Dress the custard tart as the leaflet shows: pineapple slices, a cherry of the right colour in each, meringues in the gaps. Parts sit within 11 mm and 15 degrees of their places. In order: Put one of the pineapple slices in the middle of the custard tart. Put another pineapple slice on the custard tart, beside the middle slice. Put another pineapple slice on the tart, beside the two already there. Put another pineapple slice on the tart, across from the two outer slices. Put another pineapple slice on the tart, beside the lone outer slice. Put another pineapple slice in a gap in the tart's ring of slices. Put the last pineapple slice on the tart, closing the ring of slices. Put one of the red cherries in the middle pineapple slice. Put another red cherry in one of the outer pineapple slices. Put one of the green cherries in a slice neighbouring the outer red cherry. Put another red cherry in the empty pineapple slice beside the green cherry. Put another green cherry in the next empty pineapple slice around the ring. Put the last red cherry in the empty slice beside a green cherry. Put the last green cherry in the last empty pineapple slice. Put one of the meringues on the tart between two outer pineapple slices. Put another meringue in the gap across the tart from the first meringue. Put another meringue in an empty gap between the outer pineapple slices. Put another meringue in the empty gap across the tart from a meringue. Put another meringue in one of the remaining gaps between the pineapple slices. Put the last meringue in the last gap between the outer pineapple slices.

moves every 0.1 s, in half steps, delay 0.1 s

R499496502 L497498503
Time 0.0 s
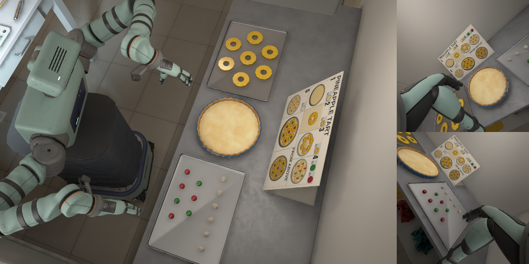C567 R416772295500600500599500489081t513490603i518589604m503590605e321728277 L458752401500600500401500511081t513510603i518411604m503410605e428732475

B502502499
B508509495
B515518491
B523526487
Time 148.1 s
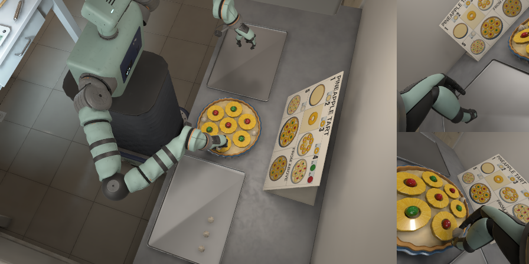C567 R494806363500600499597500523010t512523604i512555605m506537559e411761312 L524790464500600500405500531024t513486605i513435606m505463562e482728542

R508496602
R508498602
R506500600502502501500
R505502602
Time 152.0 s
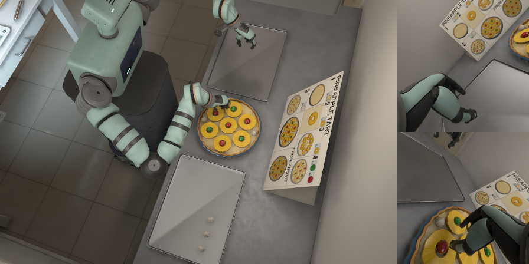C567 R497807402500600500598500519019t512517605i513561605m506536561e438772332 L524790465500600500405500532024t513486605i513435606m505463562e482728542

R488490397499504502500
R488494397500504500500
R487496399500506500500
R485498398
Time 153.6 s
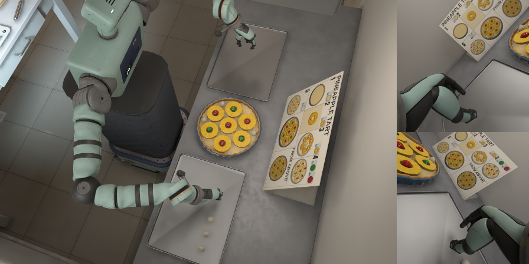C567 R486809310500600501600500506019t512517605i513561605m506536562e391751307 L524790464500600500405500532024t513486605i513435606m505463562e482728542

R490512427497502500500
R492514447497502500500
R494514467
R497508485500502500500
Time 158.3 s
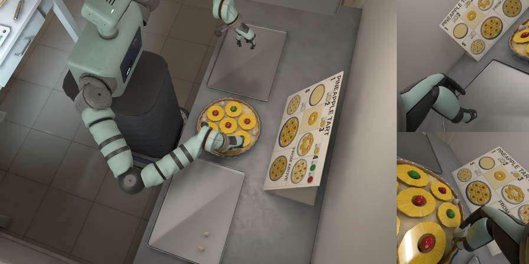C567 R508810361500600500598500520010t512523605i512556605m506537559e422766318 L524790464500600500405500532024t513486605i513435606m505463562e482728542

R497524500
R497518500
R497508500
hold
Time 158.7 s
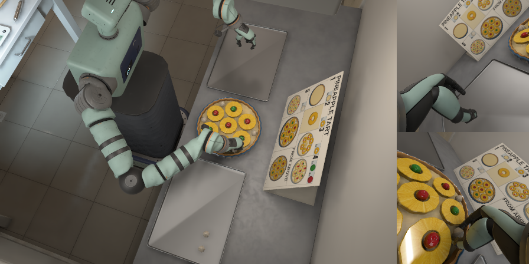C567 R508815361500600500598500520010t512523605i512556605m506537559e421769319 L524790464500600500405500532024t513486605i513435606m505463562e482728542

hold
hold
hold
hold
R498498499
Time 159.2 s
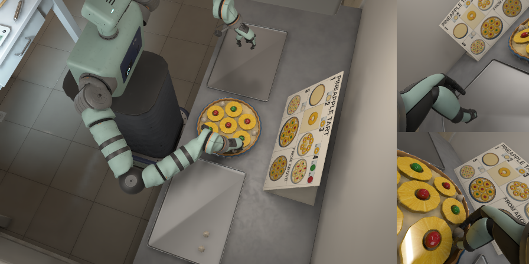C567 R508816361500600500598500520010t512523605i512556605m506537559e421769319 L524790464500600500405500532024t513486605i513435606m505463562e482728542

hold
hold
Rt501502499
R497500500t500501500i500499500
Rt500499500i500501500
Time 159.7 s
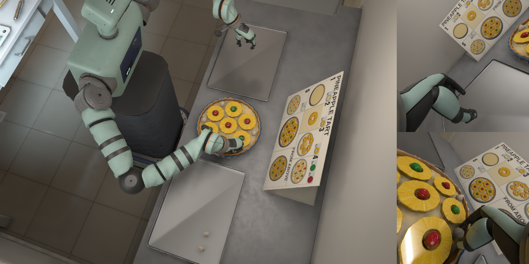C567 R508816361500600500598500520010t512523605i512556605m506537559e421769319 L524790464500600500405500532024t513486605i513435606m505463562e482728542

Rt500498500i500502500
Rt500497500i500502500
R499496502t500496500i500503500
R499478502t500494500i500504500
R497458497t500495500i500503500
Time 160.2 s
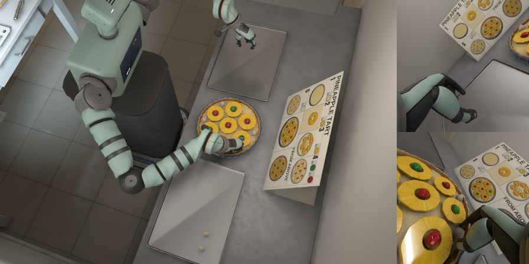C567 R508816361500600500598500520013t512521604i512558605m506537559e421769319 L524790464500600500405500532024t513486605i513435606m505463562e482728542

R489452476500506500500i500501500m500500502
R479460452500510500500t501499500
R473472429500514500500m500500502
R468482412500516500500
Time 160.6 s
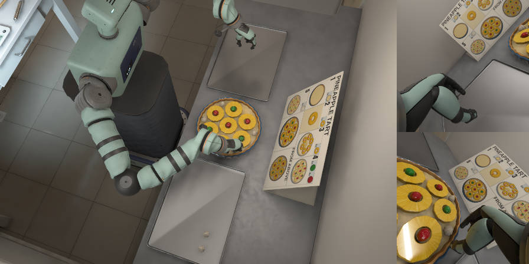C567 R507808357500600500598500517019t512517604i512561605m506536560e418763316 L524790465500600500405500532024t513486605i513435606m505463562e482728542

R464488404500518500500m500500501
R463492403500518500500t500501500
R464496404500518500500
R466498405500518500500
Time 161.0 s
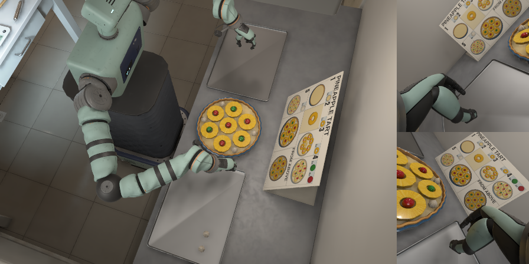C567 R499805335500600500600500504019t513517604i512561605m506536562e406757310 L524790464500600500405500532024t513486605i513435606m505463562e482728542

R464500404499518502500
R464502404499518502500
R463506406500518500500
R465506407498518499500
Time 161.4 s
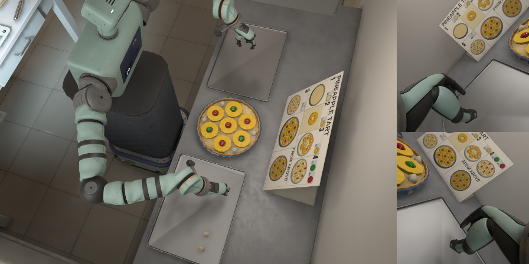C567 R492806314500600500599500490018t513518604i512561605m506536562e396752308 L524790464500600500405500532024t513486605i513435606m505463562e482728542

R465508407498518499500
R465512407500516500500
R467514417499516502500
R474516430497514500500
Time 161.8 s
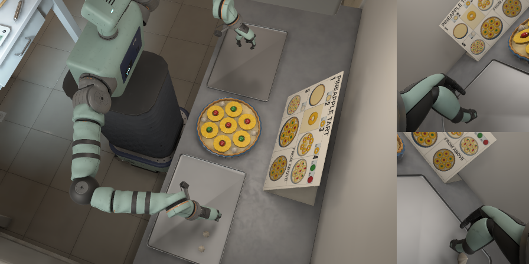C567 R485808296500600500598500478018t513518604i512561605m506536562e389750307 L524790464500600500405500532024t513486605i513435606m505463562e482728542

R481518451498510499500
R487516471500506500500
R493508489499504502500
R497500497
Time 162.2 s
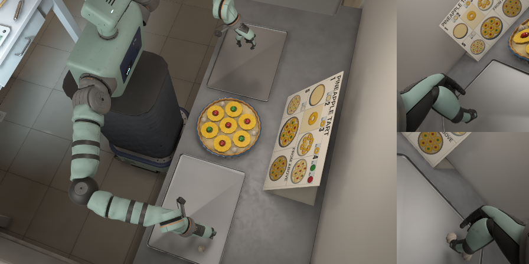C567 R480813281500600501595500469018t513518604i512561605m506536562e389752307 L524790464500600500405500532024t513486605i513435606m505463562e482728542

hold
hold
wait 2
R499496504
hold
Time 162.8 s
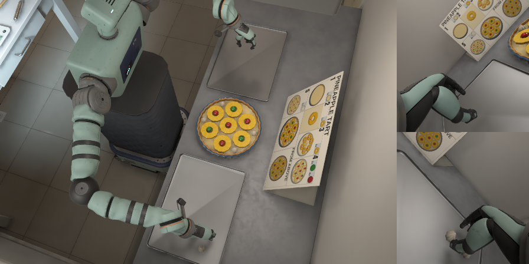C567 R480813281500600500595500469018t513518604i513561605m506536562e389752307 L524790464500600500405500532024t513486605i513435606m505463562e482728542

hold
hold
R500512503t500505500i500496500
R500526503
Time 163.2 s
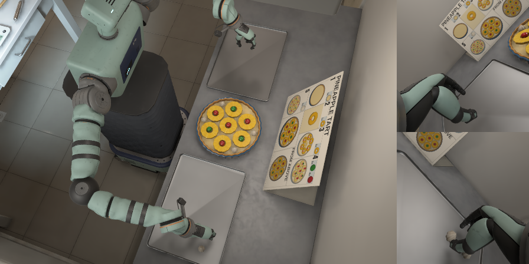C567 R480813281500600500595500469018t513518604i512561605m506536562e389752307 L524790464500600500405500532024t513486605i513435606m505463562e482728542

R499528502t500505500i500496500
R499520502t500504500i500496500
R497510503t500504500i500496500
Rt500499500i500499500
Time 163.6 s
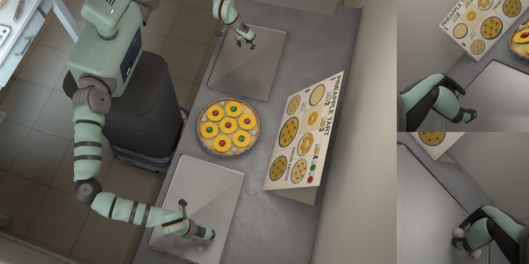C567 R480820281500600500595500469011t513523605i513556605m506536562e390756308 L524790464500600500405500532024t513486605i513435606m505463562e482728542

Rt500502499i501498499m499500499
hold
Rt500504499i500497499m500500498
R499494502i500497500m500500498
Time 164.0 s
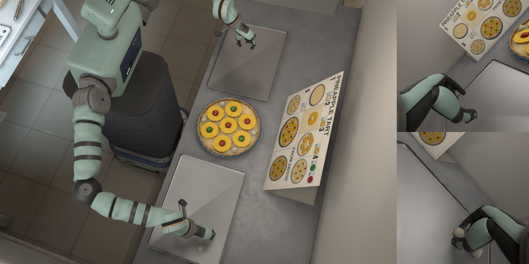C567 R480820281500600500595500469010t513523604i513556605m505536561e390756308 L524790464500600500405500532024t513486605i513435606m505463562e482728542

R499480502
R501464506
R509458528498504499500
R517458555500508497500
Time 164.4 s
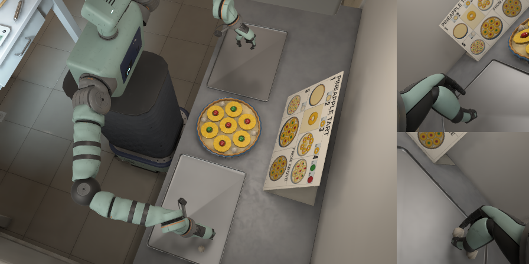C567 R480816282500600500595500468010t513524604i513556605m505536560e389754307 L524790464500600500405500532024t513486605i513435606m505463562e482728542

R525466580500510500500
R531472598502512501500
R534478605500512500500
R535482609500512500500
